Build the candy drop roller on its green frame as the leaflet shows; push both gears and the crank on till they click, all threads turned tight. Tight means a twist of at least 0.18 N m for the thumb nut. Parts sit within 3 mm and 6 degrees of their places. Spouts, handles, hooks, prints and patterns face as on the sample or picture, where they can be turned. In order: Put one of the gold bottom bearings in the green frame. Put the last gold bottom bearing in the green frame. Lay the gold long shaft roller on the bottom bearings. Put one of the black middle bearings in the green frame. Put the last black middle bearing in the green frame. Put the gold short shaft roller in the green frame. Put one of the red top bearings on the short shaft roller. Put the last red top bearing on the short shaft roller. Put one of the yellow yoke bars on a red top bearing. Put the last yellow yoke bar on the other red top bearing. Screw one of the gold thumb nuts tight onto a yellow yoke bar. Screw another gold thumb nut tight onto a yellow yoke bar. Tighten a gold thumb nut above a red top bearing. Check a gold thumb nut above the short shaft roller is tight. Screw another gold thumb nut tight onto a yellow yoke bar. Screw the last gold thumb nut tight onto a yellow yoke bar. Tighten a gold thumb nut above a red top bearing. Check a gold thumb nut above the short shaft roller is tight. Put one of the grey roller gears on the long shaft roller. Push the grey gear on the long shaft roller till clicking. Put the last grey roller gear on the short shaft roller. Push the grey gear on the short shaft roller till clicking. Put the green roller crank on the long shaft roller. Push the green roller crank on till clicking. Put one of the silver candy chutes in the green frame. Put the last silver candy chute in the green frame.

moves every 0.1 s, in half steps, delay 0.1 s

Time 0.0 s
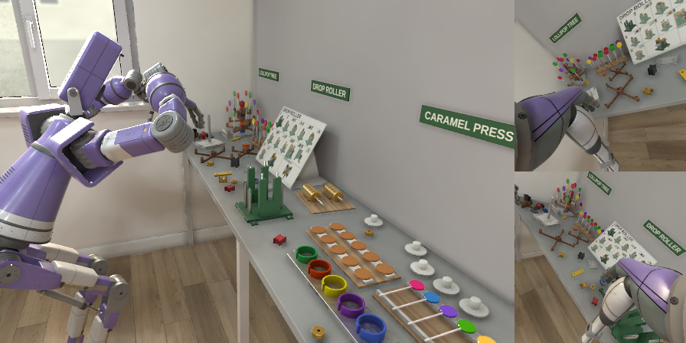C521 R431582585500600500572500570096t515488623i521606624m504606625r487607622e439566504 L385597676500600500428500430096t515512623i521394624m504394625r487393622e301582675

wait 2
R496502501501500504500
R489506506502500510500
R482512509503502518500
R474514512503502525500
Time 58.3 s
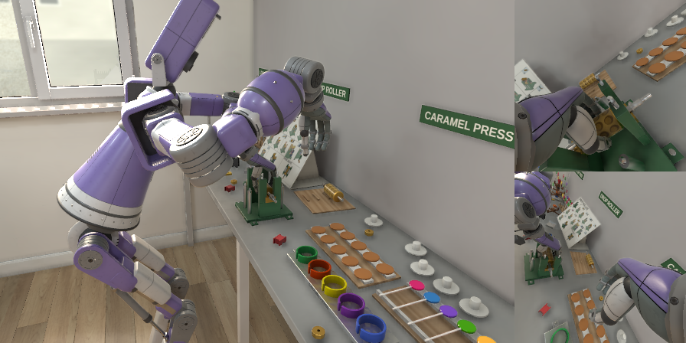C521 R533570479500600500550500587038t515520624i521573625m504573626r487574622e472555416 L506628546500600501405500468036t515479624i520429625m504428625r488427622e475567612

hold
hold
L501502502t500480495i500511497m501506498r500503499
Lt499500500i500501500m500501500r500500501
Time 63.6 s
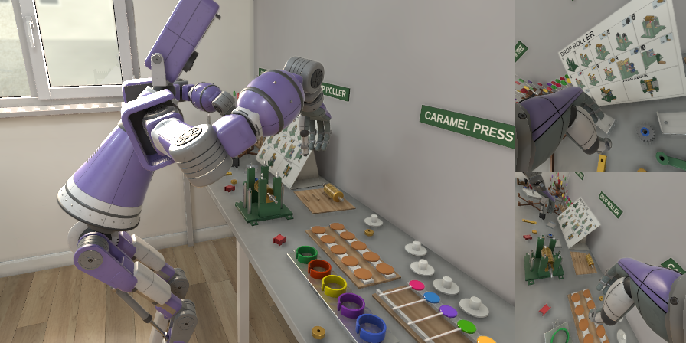C521 R533570479500600500550500587038t515520624i521573625m504573626r487574622e472555416 L484612628500600500440500420040t515480624i521426625m504426625r488425622e412558655

L467534617502474499500
L468532614500476500500
L469532612500476500500
L474536597500480500500
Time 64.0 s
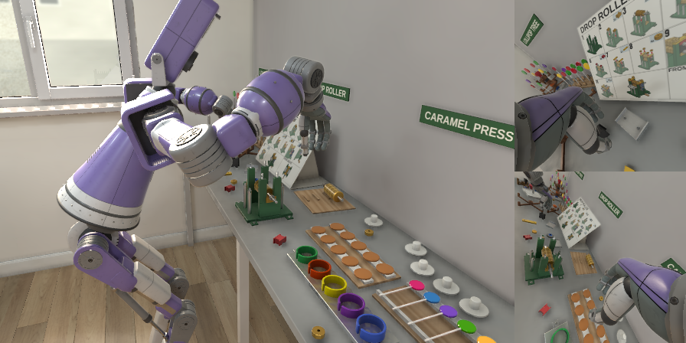C521 R533570479500600500550500587038t515520624i521573625m504573626r487574622e472555416 L478619652500600500455500411040t515481624i521426625m504426625r488425622e397560654

L479540576501484497500
L487542545502490499500
L494538519
L501524504
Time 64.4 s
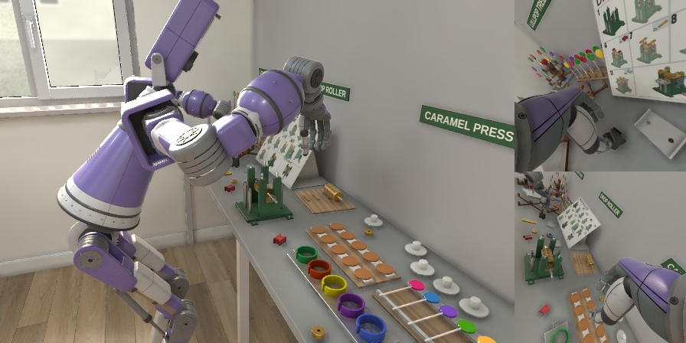C521 R533570479500600500550500587038t515520624i521573625m504573626r487574622e472555416 L474628666500600500464500407040t515481624i521426625m504426625r488425622e392561654

hold
hold
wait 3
L500498500
hold
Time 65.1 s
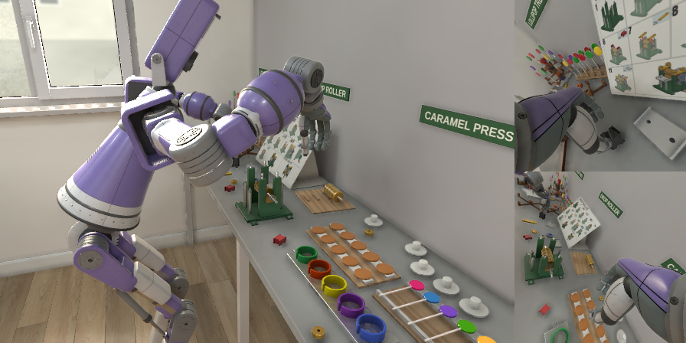C521 R533570479500600500550500587038t515520624i521573625m504573626r487574622e472555416 L474630666500600500464500407040t515481624i521426625m504426625r488425622e393562654

hold
hold
L497512499499490498500
L497524497499484498500
L497538499500486500500
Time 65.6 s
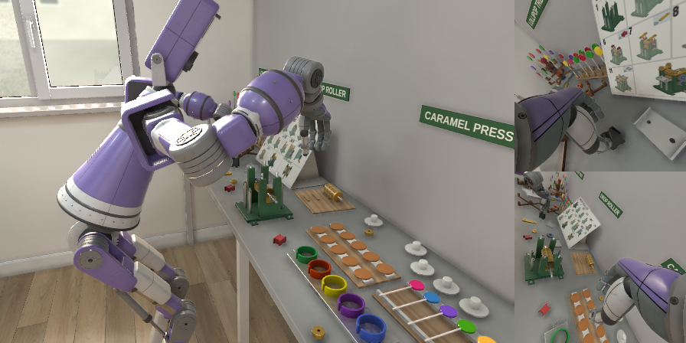C521 R533570479500600500550500587038t515520624i521573625m504573626r487574622e472555416 L474630666500600500466500406040t515481624i521426625m504426625r488425622e393562654

L498544501500492500500
L499542498
L499532498
hold
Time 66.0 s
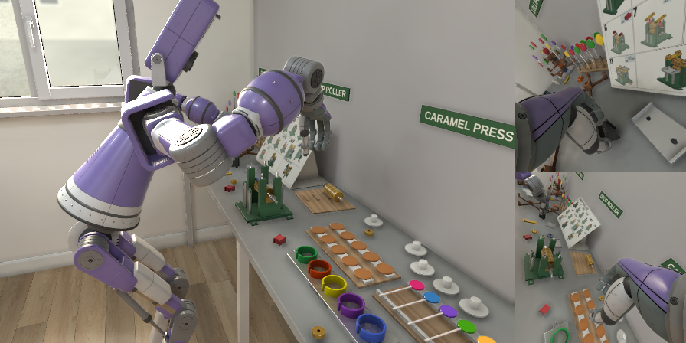C521 R533570479500600500550500587038t515520624i521573625m504573626r487574622e472555416 L474638666501600500473500404040t515481624i521426625m504426625r488425622e396564654

L500504500
L500500500
hold
Lt500497500i500503500m500503500r500503500
Lt500495500i500505500m500505500r500505500
Lt500495500i500505500m500505500r500505500
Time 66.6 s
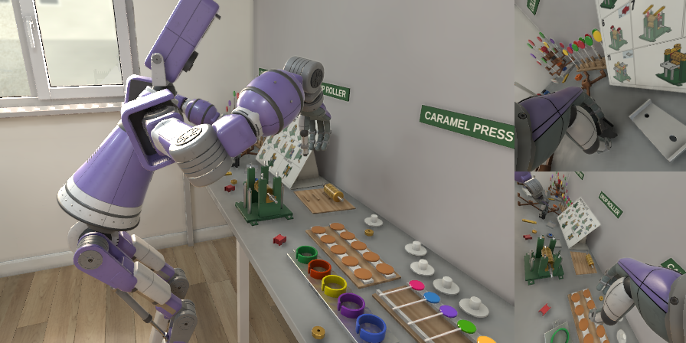C521 R533570479500600500550500587038t515520624i521573625m504573626r487574622e472555416 L474640665501600500473500404037t515479624i521427625m504427625r488427622e397565654

Lt500496500i500505500m500505500r500505500
Lt500496500i500505500m500505500r500505500
Lt500496500i500505500m500505500r500505500
Lt500496500i500505500m500505500r500505500
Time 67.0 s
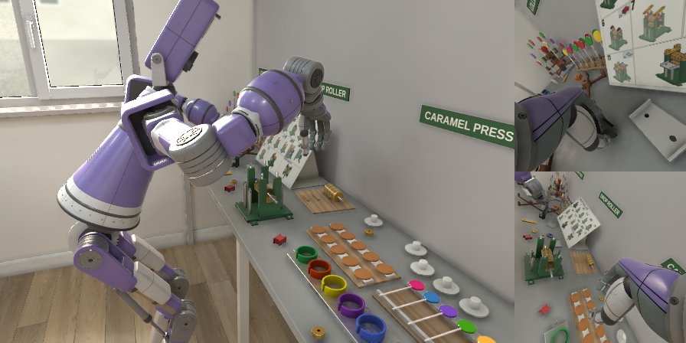C521 R533570479500600500550500587038t515520624i521573625m504573626r487574622e472555416 L474640665501600500473500404025t515474624i521434625m504434625r488433622e397565654

Lt500501500i500505500m500505500r500505500
Lt500496499i500502499m500501499r500505500
Lt501487497i499505498m500502499
Lt502479494i499507497m500503498
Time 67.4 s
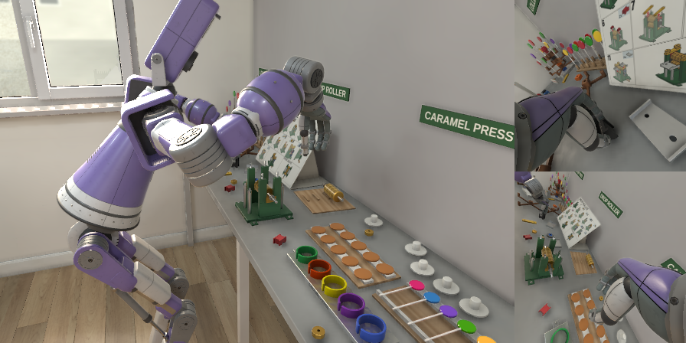C521 R533570479500600500550500587038t515520624i521573625m504573626r487574622e472555416 L474640665501600500473500404022t515474624i521437625m504436625r488439622e397565654

Li499509497
Li500512497m500507498r500502500
Lt501483495
hold
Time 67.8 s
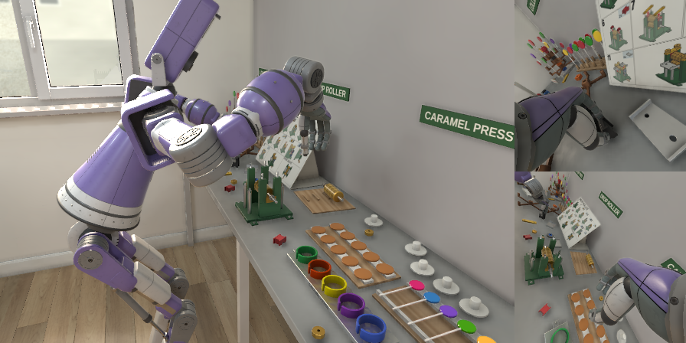C521 R533570479500600500550500587038t515520624i521573625m504573626r487574622e472555416 L474640665501600500473500404020t516471624i521436626m504436626r488441622e397565654

hold
hold
L500480500
L500458500
L503436490500506500500
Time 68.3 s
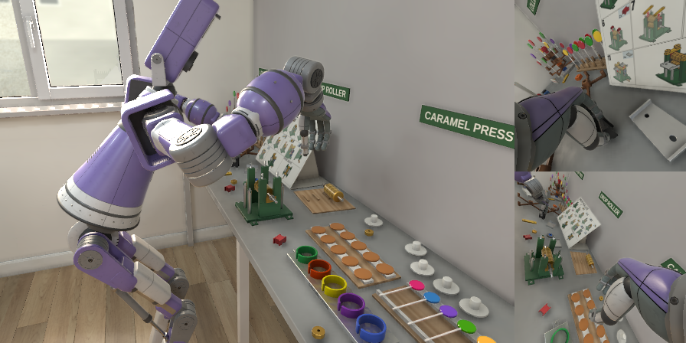C521 R533570479500600500550500587038t515520624i521573625m504573626r487574622e472555416 L474639665501600500473500404020t516471624i521436626m504436626r488442622e396564654

L506424476498516501500
L512428453500534500500
L518440429501550502500
L523456412501560502500
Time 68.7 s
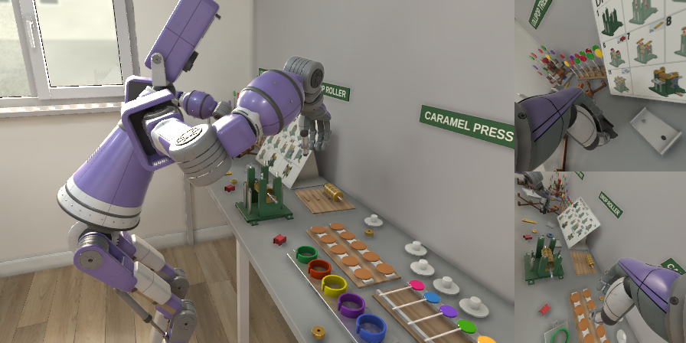C521 R533570479500600500550500587038t515520624i521573625m504573626r487574622e472555416 L475625661501600500462500407020t516471624i521436626m504436626r488442622e392562654

L523462408500564500500
L523468406500566500500
L523466408500564500500
L524468405498564501500
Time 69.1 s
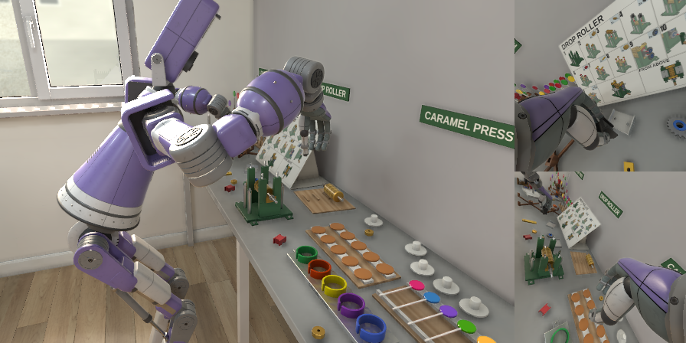C521 R533570479500600500550500587038t515520624i521573625m504573626r487574622e472555416 L479617642500600501426501432020t516471624i521436626m504436626r488442622e390561654

L524466405497564499500
L525468407497564499500t500483495m501507497e528488507
L525468407500566500500
L524466410500564500500
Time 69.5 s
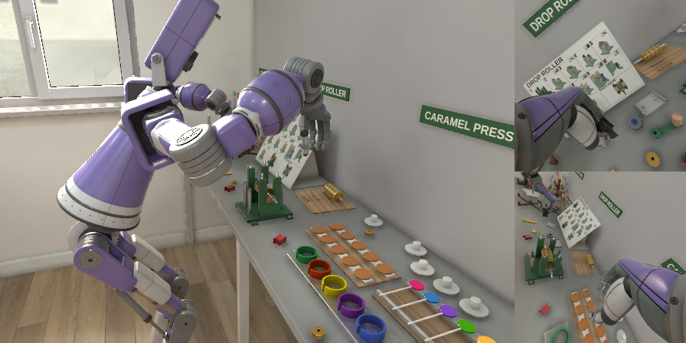C521 R533570479500600500550500587038t515520624i521573625m504573626r487574622e472555416 L484610623501600500404501472020t515471624i521436626m504436626r488442622e394559654

L523468408498564501500
L525468407498564501500
L523470408500564500500
L524472405500566500500
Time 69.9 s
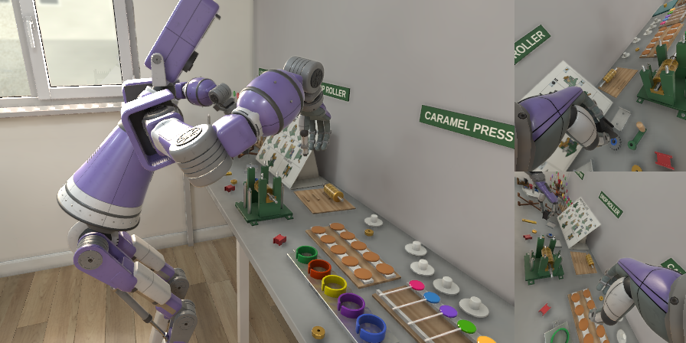C521 R533570479500600500550500587038t515520624i521573625m504573626r487574622e472555416 L489603604500600500402500517020t515471624i521436626m504436626r488442622e405557655

L525472407500564500500
L524474405498564501500e590480483
L523476408500564500500
L523478408499564498500
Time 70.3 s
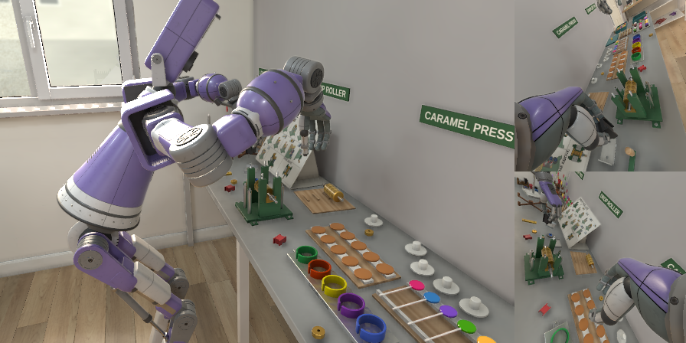C521 R533570479500600500550500587038t515520624i521573625m504573626r487574622e472555416 L494598585500600500420500560020t515471624i521436626m504436626r488442622e423554653

L522484411500562500500
L522496417498558501500
L518512429500550500500
L511526460499530498500
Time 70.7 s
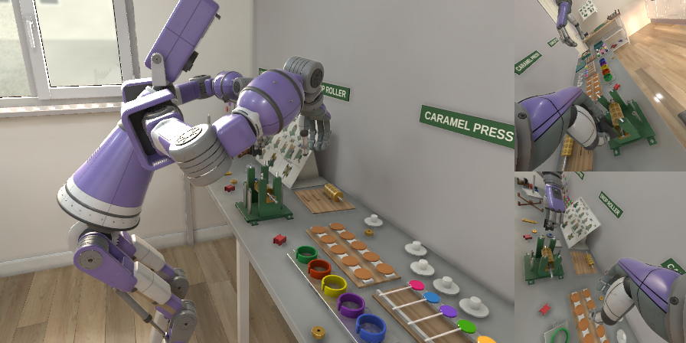C521 R533570479500600500550500587038t515520624i521573625m504573626r487574622e472555416 L498594566500600500453500588020t515471624i521436626m504436626r488442622e442553645

L504532483
L501524497e500504500
Le500500500
L500500500500500500500
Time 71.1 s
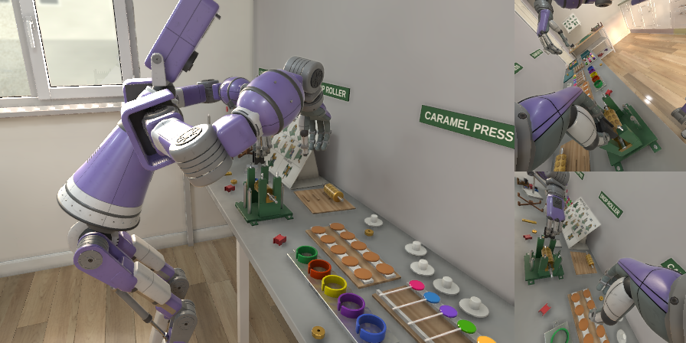C521 R533570479500600500550500587038t515520624i521573625m504573626r487574622e472555416 L500600561500600500465500594020t515471624i521436626m504436626r488442622e448557642

hold
hold
L498504501
L498510501
